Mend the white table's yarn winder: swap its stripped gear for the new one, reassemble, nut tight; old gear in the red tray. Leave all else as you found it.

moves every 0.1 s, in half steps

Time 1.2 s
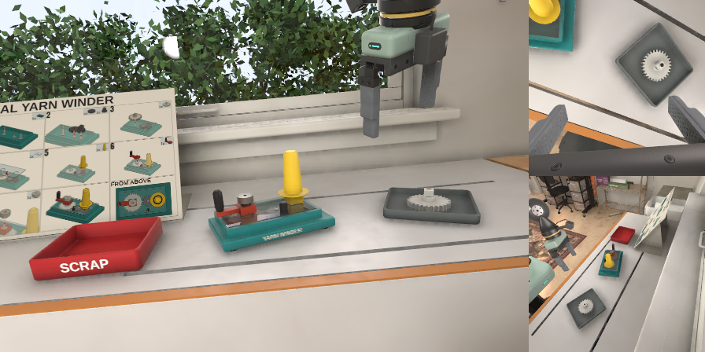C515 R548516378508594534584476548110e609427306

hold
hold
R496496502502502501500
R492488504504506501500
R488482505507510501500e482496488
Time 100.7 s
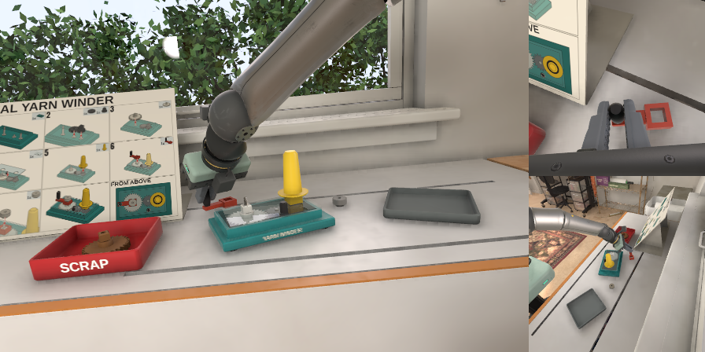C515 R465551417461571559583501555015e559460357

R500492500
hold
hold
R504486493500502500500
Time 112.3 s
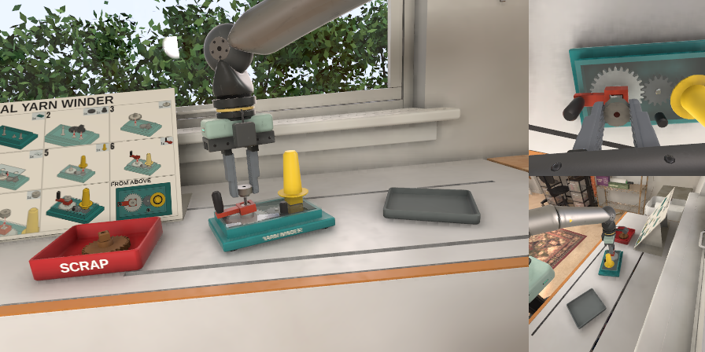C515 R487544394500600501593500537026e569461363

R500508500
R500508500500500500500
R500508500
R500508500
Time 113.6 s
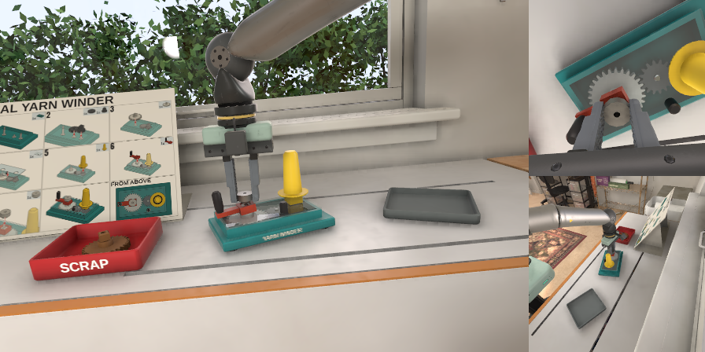C515 R487547394500600500599500486026e566460360

R499502502500602500500
R499502502500602500500
R500502500500600500500
R499502502500600500500
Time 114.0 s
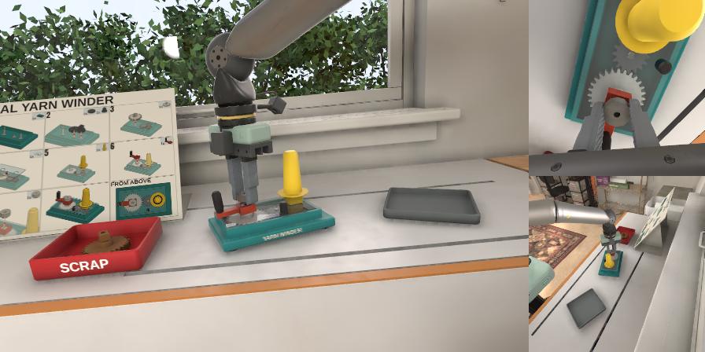C515 R487547394500600500561500421026e563456355

R499502502500602500500
R499502502500602500500
R499502502500600500500
R500502500500600500500
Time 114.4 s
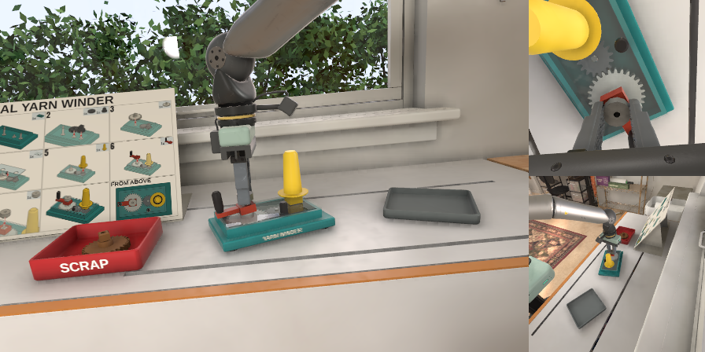C515 R487547394500600500487500401026e559454350

R500502500500600500500
R499502502500600500500e486496486
R499502502500602500500
R499502502500602500500
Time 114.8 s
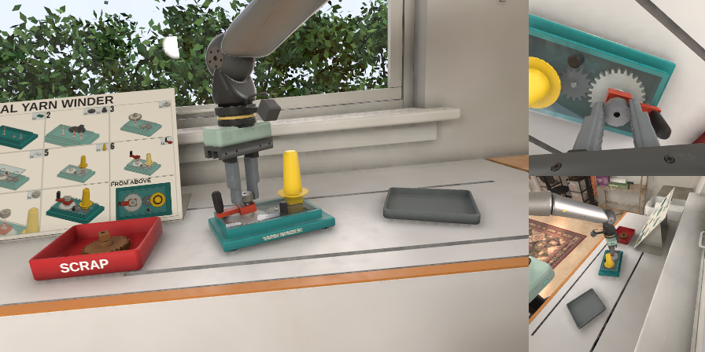C515 R487547394500600500421500439026e555453346

R500500500500600500500
R500500500500600500500
R500500500500600500500
R499500502500600500500
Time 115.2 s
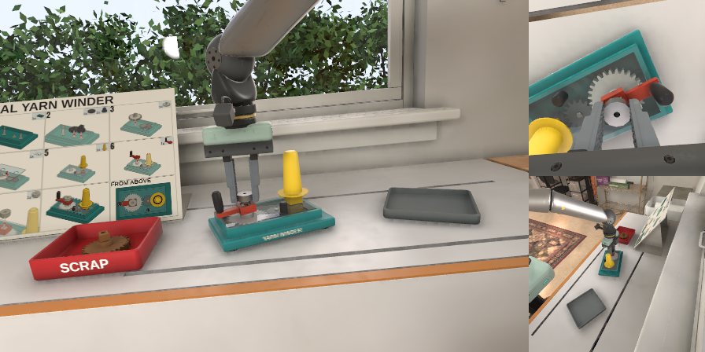C515 R487547394500600500401500512026e551452341

R499500502500600500500
R499500502500602500500
R500500500500602500500
R500500500500600500500
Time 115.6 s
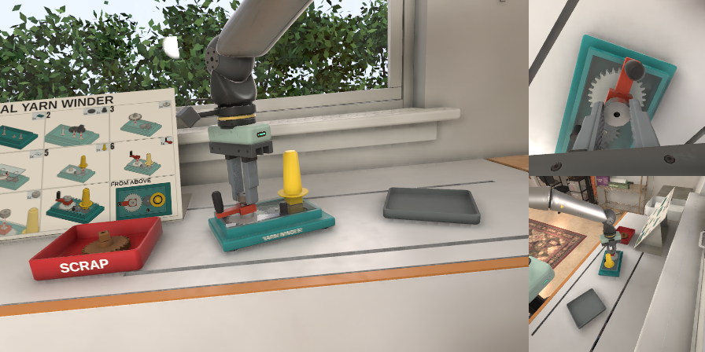C515 R487547394500600500438500578026e547452337

R500500500500600500500
R499500502500594500510
R499500502500558500509
R500502500500512500500
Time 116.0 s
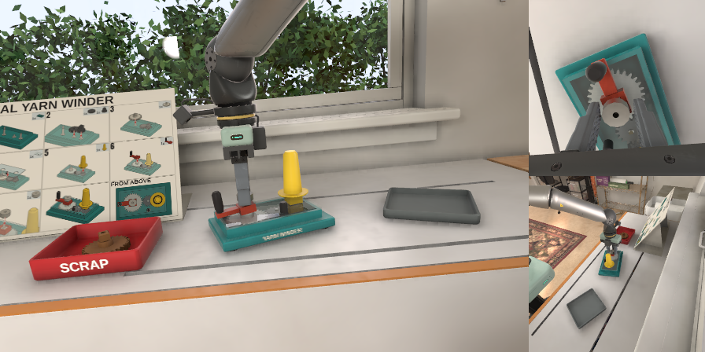C515 R487547395500600500494500600036e544452334

R501502498500458500500
R501500498500414500500
R500500500500398500500
R500500500500396500500
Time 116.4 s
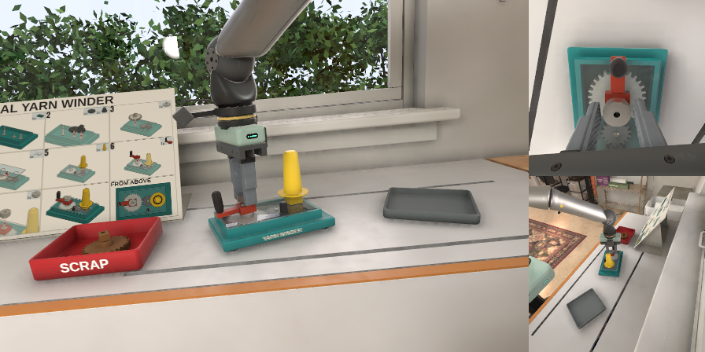C515 R487547394500600500455500589035e546452336

R500500500500396500500
R500498500500396500500
R499500502500396500500
R502500501500396500500
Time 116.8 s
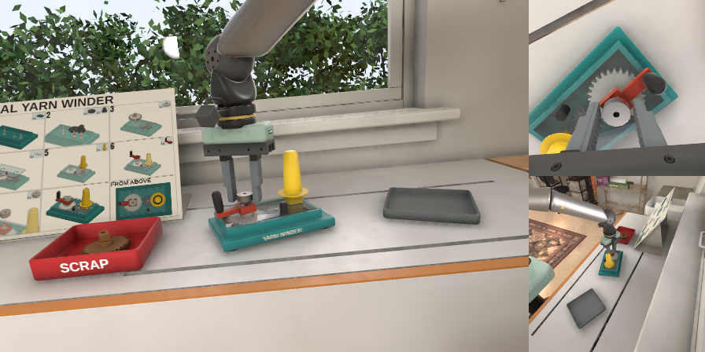C515 R487547394500600500402500520035e551452341

R500500500500396500500
R500500500500396500500
R500502500500396500500
R500500500500396500500
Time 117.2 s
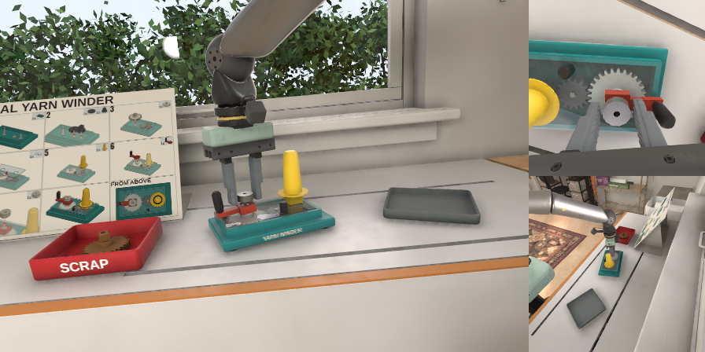C515 R487547394500600500418500443035e555452345

R500500500500396500500
R500500500500396500500
R500500500500396500500
R500500500500396500500
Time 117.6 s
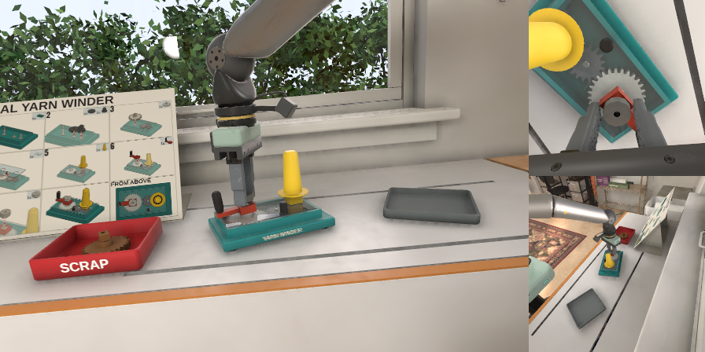C515 R487547394499600500484500401035e559454350

R500500500500396500500
R500500500500396500500
R500500500501396498500e520516526
R500502500500396500500
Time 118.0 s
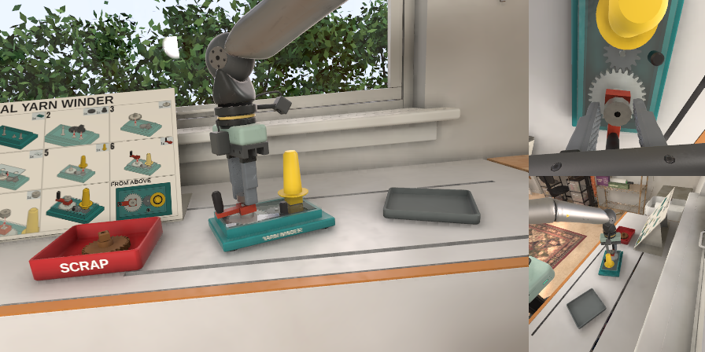C515 R487547394500600500561500420035e563457356

R500502500500398500500
R500500500500398500500
R500500500500396500500
R502500501500396500500
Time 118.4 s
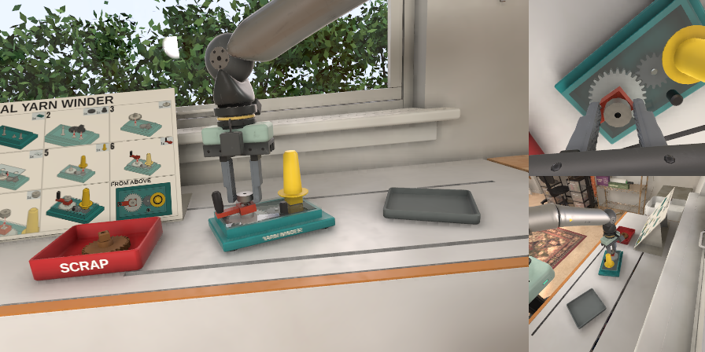C515 R487547395500600500599500488035e566460361

R501500498500396500500
R498500499500396500500
R500502500500396500500
R500500500500402500500
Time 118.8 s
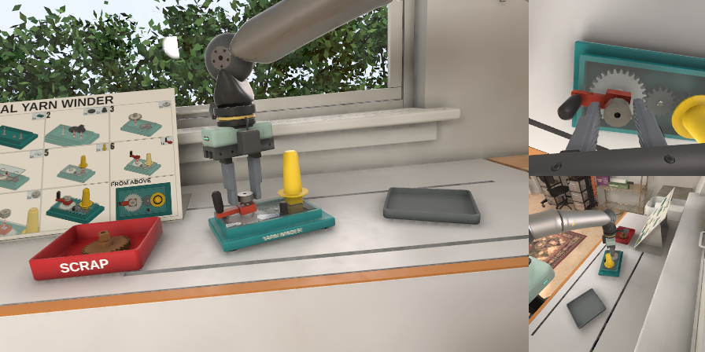C515 R487547394500600500583500555035e570464366

R500500500500440500500
hold
hold
R500500500500500500465
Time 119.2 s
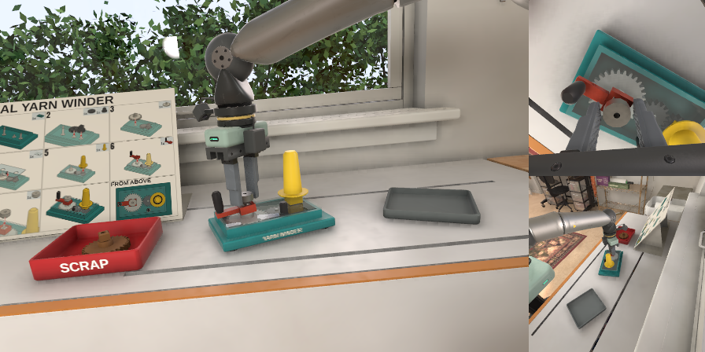C515 R487547394500600500558500581035e571466367

hold
hold
hold
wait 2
R500500500500546500500
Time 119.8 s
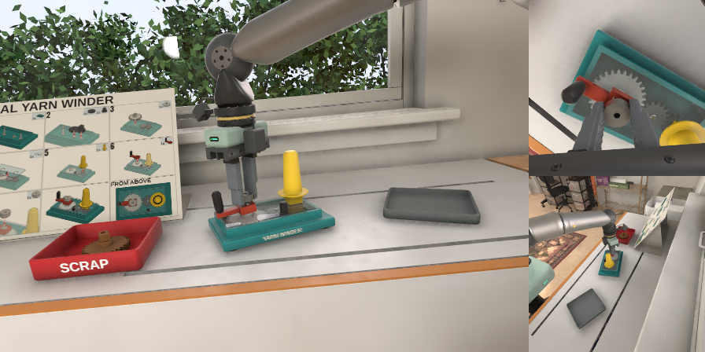C515 R487547394500600500558500582026e570466367

R500500500500590500500
R500500500500602500500
R500500500500604500500
R500500500500604500500e488484483
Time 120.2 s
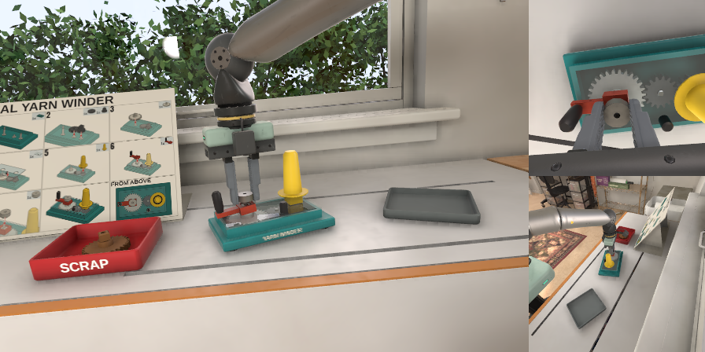C515 R487547395500600500598500521026e567461362

R500500500500604500500
R500500500500604500500
R498500499500604500500
R498500499500604500500
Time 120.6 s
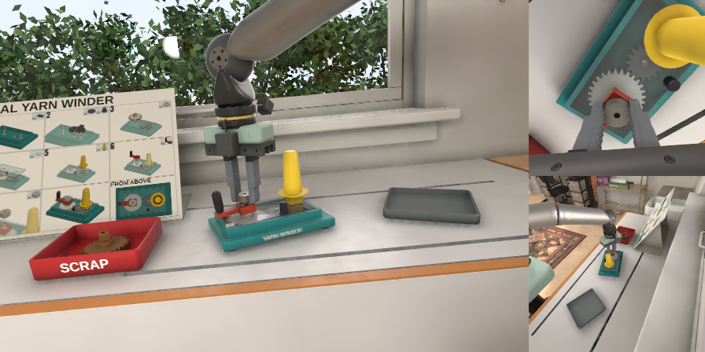C515 R487547394500600500583500444026e564458358

R498500499500604500500
R498500499500604500500
R497500500502604501500
R497500500500604500500
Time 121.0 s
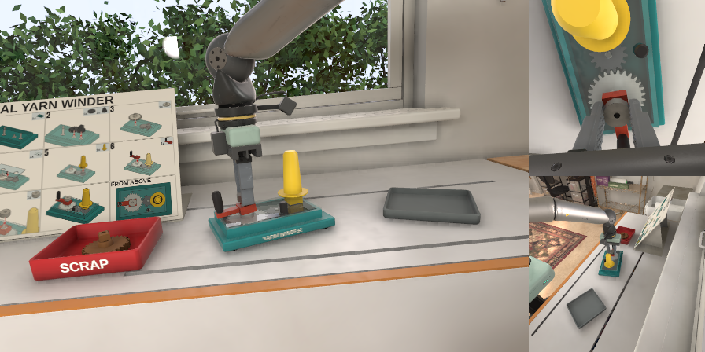C515 R488547394500600500517500401026e560455352

R497500500500604500500
R497500500502604501500
R499500502502604501500
R499500502500604500500
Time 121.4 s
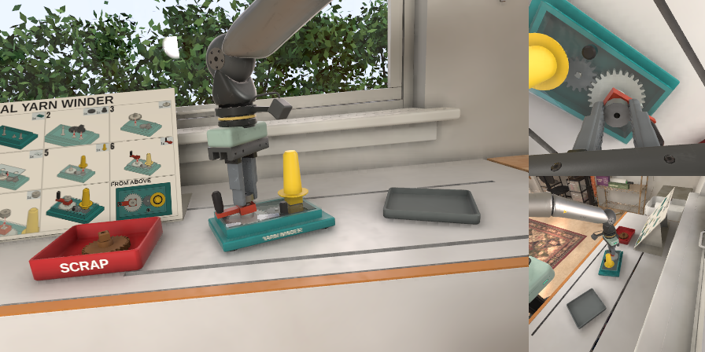C515 R488547394500600500449500414026e556453347

R499500502500604500500
R499498502500604500500
R499498502500604500500
R499498502500604500500
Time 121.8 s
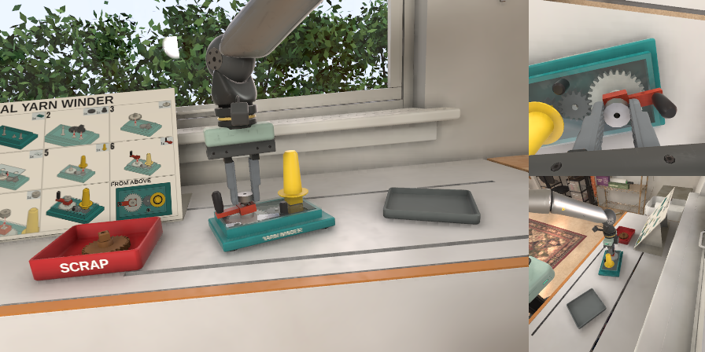C515 R487547394500600499401500487026e552452343

R499498502500604500500
R500498503500604500500
R500498503500604500500
R500498503500604500500
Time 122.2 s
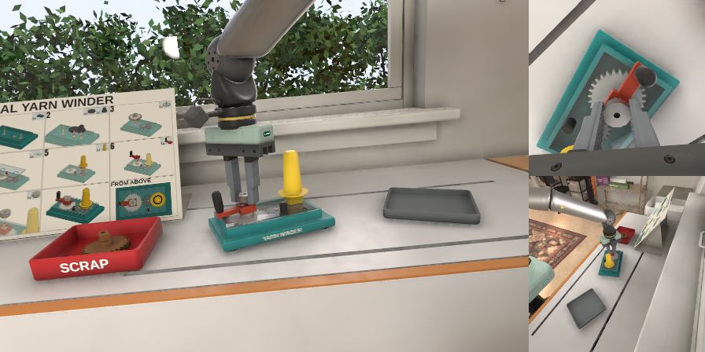C515 R487547394500600500422500562026e548452338

R500498503500604500500
R500498503500604500500
R502498501500598500510
R502498501500560500509
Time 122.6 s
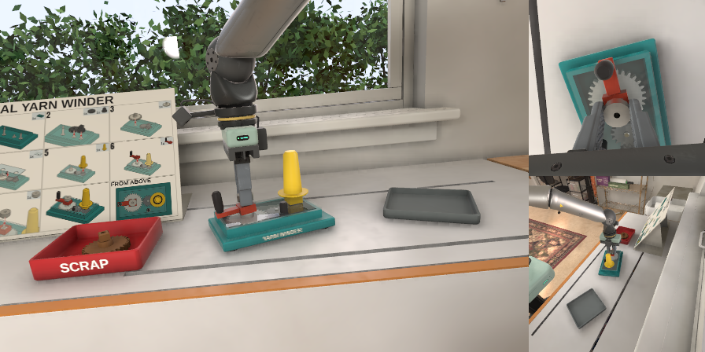C515 R487547394499600500489500599035e544452334

hold
R500502500498502499500
R500502500498492499500
R500500500500456500500
